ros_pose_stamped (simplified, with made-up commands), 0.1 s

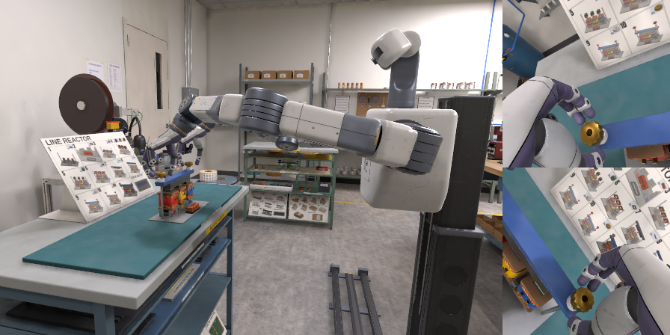R 745 -120 1030, -1 -2 -100, 91 41 -2, 38, tips 15 20 124, 23 73 126, 6 74 125, -10 39 64, -21 39 59. L 749 92 1031, 0 -1 -100, -95 -33 0, 38, tips 15 -20 124, 24 -73 126, 6 -73 126, -10 -40 65, -21 -39 59. Base. Camera 277 977 1223, 20 -96 -18, -98 -21 2
right_pose: {position: {x: 0.7452, y: -0.1203, z: 1.0297}, orientation: {x: -0.543, y: -0.840, z: 0.011, w: 0.001}}
right_gripper: {position: 0.0382}
right_thumb: {thumb_x: 0.0147, thumb_y: 0.0203, thumb_z: 0.1239}
right_index: {index_x: 0.0234, index_y: 0.0732, index_z: 0.1257}
right_middle: {middle_x: 0.0065, middle_y: 0.0738, middle_z: 0.1253}
right_ring: {ring_x: -0.0099, ring_y: 0.0394, ring_z: 0.0639}
right_little: {little_x: -0.0211, little_y: 0.0389, little_z: 0.0586}
left_pose: {position: {x: 0.7494, y: 0.0921, z: 1.0313}, orientation: {x: 0.814, y: -0.581, z: 0.002, w: 0.003}}
left_gripper: {position: 0.0385}
left_thumb: {thumb_x: 0.0150, thumb_y: -0.0198, thumb_z: 0.1239}
left_index: {index_x: 0.0238, index_y: -0.0733, index_z: 0.1255}
left_middle: {middle_x: 0.0061, middle_y: -0.0732, middle_z: 0.1257}
left_ring: {ring_x: -0.0101, ring_y: -0.0404, ring_z: 0.0654}
left_little: {little_x: -0.0212, little_y: -0.0394, little_z: 0.0585}
base: {forward: 0.0000, left: 0.0000, turn_left: 0.000}

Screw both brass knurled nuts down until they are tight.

right_pose: {position: {x: 0.7462, y: -0.1210, z: 1.0297}, orientation: {x: -0.377, y: -0.926, z: 0.006, w: -0.002}}
right_gripper: {position: 0.0381}
right_thumb: {thumb_x: 0.0149, thumb_y: 0.0204, thumb_z: 0.1239}
right_index: {index_x: 0.0233, index_y: 0.0730, index_z: 0.1258}
right_middle: {middle_x: 0.0065, middle_y: 0.0739, middle_z: 0.1254}
right_ring: {ring_x: -0.0099, ring_y: 0.0397, ring_z: 0.0654}
right_little: {little_x: -0.0207, little_y: 0.0393, little_z: 0.0599}
left_pose: {position: {x: 0.7487, y: 0.0913, z: 1.0313}, orientation: {x: 0.910, y: -0.415, z: -0.002, w: 0.002}}
left_thumb: {thumb_x: 0.0152, thumb_y: -0.0190, thumb_z: 0.1241}
left_index: {index_x: 0.0238, index_y: -0.0732, index_z: 0.1255}
left_middle: {middle_x: 0.0060, middle_y: -0.0729, middle_z: 0.1257}
left_ring: {ring_x: -0.0102, ring_y: -0.0402, ring_z: 0.0662}
left_little: {little_x: -0.0212, little_y: -0.0395, little_z: 0.0593}
base: {forward: -0.0001, left: -0.0001, turn_left: 0.000}
